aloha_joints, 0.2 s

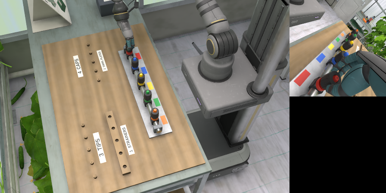R joints 88 57 76 87 -19 86 -102, 393 -186 107, 0 -1 -100, 1 100 -1, 22, tips 11 21 104, 21 56 105, 5 56 105. Torso joints 512. Base. Camera 626 767 1135, -17 -54 -82, -95 30 0
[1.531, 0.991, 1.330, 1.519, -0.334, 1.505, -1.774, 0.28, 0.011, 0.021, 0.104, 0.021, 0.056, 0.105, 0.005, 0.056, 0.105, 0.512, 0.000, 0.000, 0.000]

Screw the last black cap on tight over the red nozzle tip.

[1.823, 0.818, 1.392, 1.826, -0.186, 1.035, -1.363, 0.09, 0.013, 0.036, 0.101, 0.019, 0.049, 0.103, 0.005, 0.048, 0.102, 0.510, 0.000, 0.000, 0.000]
